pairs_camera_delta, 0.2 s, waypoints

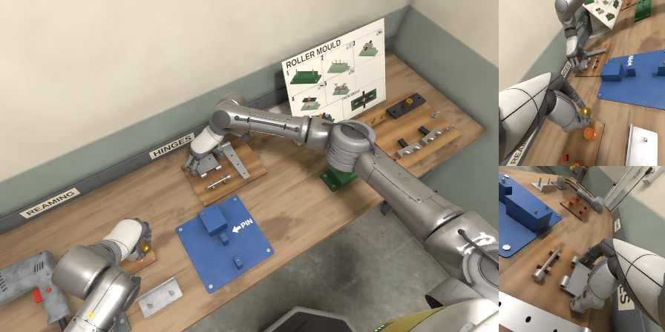R -139 -4 1050, -3 51 86, -85 44 -29, 79, tips 11 4 134, 26 99 136, 7 98 135, -11 43 71. L -263 204 799, -2 50 86, -22 84 -49, 7, tips 16 -35 135, 16 -68 136, 7 -48 73, -11 -45 64. Camera 935, 2 -50 -86

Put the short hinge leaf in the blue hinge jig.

R: position x=+0 y=+0 z=-1 grip=-12 thumb thumb_x=+1 thumb_y=+7 thumb_z=+0 index index_x=+0 index_y=-6 index_z=+0 middle middle_x=+0 middle_y=-7 middle_z=+0 ring ring_x=+0 ring_y=+0 ring_z=+0 | L: position x=+0 y=-1 z=+0 grip=-7 thumb thumb_x=+1 thumb_y=-6 thumb_z=-1 index index_x=+0 index_y=+5 index_z=-1 middle middle_x=+0 middle_y=+0 middle_z=+0 ring ring_x=+0 ring_y=+0 ring_z=+0
